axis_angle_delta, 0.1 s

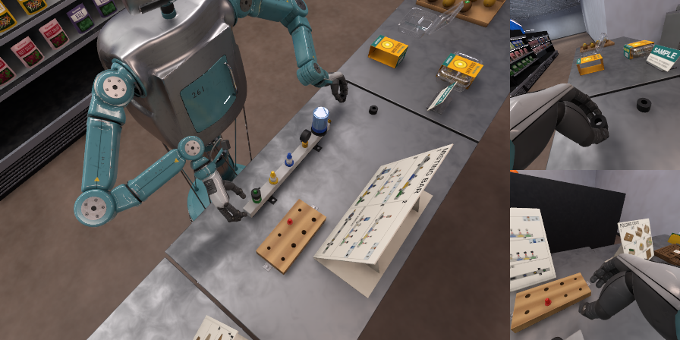R 414 -200 171, 44 37 -82, 65 -76 0, 44, tips 15 17 125, 22 76 126, 4 77 126. L 371 432 56, 46 9 -88, 21 -98 1, 25, tips 16 -26 124, 21 -66 125, 4 -66 126. Base. Camera 775 -449 1049, -39 35 -85, 76 64 -9

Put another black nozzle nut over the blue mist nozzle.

right position: 0.0 0.0 0.0; gripper: 4.4; thumb: -0.1 -0.1 0.0; index: 0.0 0.0 0.0; middle: 0.0 0.0 0.0
left position: 0.7 -2.2 4.4; rotation: -0.31 0.27 -0.91 8.1; gripper: 1.0; thumb: 0.0 -0.9 -0.2; index: 0.0 0.5 -0.1; middle: 0.0 0.6 -0.2
